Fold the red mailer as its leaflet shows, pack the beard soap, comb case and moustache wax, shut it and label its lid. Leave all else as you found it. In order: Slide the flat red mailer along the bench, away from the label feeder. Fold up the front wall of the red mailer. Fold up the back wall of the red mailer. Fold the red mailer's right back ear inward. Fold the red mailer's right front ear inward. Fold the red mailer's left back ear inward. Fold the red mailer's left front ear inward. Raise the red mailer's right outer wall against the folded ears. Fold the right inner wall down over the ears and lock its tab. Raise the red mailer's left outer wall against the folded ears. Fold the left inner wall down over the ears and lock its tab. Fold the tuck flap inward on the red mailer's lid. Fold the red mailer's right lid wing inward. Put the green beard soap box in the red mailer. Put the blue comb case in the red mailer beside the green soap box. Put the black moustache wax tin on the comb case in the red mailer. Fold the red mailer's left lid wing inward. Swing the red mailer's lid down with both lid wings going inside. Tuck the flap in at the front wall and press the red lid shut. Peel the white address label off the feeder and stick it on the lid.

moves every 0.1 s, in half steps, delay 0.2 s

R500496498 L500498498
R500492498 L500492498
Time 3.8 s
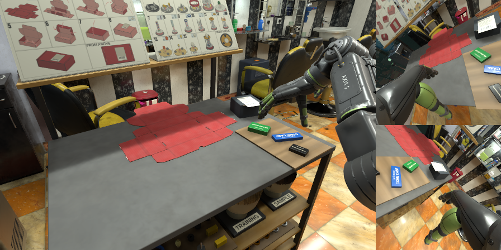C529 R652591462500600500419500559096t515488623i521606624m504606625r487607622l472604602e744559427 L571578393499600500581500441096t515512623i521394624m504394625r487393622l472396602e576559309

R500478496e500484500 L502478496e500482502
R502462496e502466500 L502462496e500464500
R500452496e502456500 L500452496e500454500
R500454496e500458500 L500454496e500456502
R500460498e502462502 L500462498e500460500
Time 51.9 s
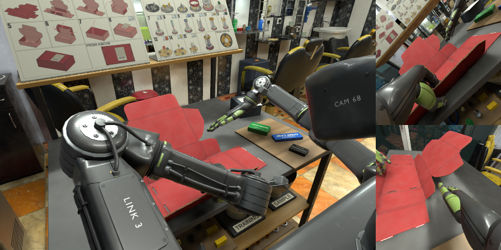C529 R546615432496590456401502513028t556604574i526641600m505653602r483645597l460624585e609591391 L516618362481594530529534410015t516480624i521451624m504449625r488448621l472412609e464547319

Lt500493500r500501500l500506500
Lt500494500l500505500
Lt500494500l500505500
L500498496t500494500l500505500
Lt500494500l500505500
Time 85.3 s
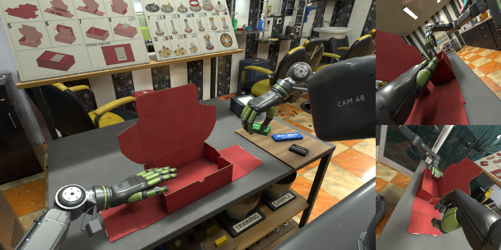C529 R558594407480598491407479471022t515528624i521566625m504566625r487565621l472568610e644580380 L475627358550584520433552448029t555396574i527357597m505346602r483355597l460378586e429601265

R505578534495482513500
R492580517497494508500 Ll500502503
R491548507 Lt501502502l500502503
hold
Ll500502503
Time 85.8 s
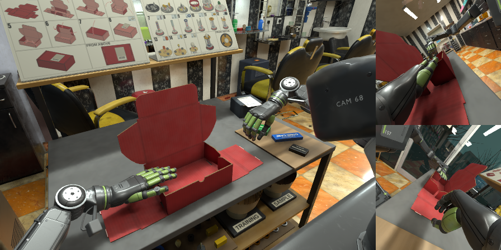C529 R562610417471594482420466451022t515528624i521566625m504566625r487565621l472568610e637588384 L475627358550584520433552448029t555396574i527357597m505346602r483355597l460377585e429601264

Ll500503503
R500498498 Ll500503504
Lt502502502l500504505
R474500487500500502500 Lt502502502l500504505
R440504468498500502500e490502505 Ll500504505
R421506458498500502500 Lt502502502
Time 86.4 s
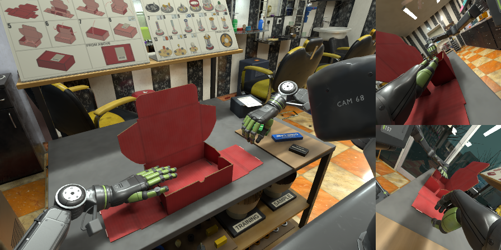C529 R561612418471594482420466451022t515528624i521566625m504566625r487565621l472568610e637589384 L475627358549584521432552448030t556397574i527357597m505346602r483355597l460375583e429601265

R417506456498500502500 Lt502502502
R417506456498500504500 Ll500505505
R419506456 Lt502502501
R436504464
R455502474e483502506 Lt503502502l499504503
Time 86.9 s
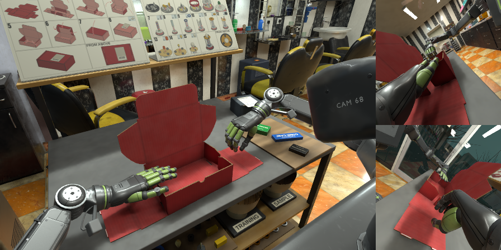C529 R542613407469593481421463451022t515528624i521566625m504566625r487565621l472568610e631591386 L475627358550584520432552448030t556397575i527357597m505346602r483355597l460376584e429601265

R468502481e486496505 Lt505503502
R470502483 Ll500504503
R478500486 Lt500502503l500503503
Lt497501503
R519478508502500498500 Lt496500504l500501502
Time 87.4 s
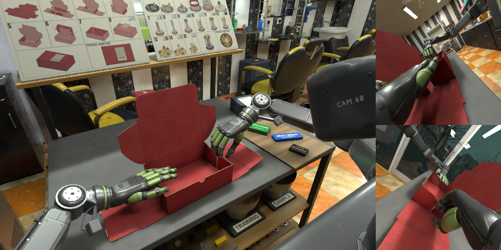C529 R530614400468593481421463451022t515528624i521566625m504564625r487565621l472568610e626592388 L475627358550584520433552448030t558397573i527357597m505346602r483355597l460380587e429601265

R547448523503500494500r501501501 Lt496501504
R570438533503502494500 Lt499502503
R582452536503500494500 Lt501503503
R588462539503500494500e533474489
R588466537e531474489 Lt503503503l499502502
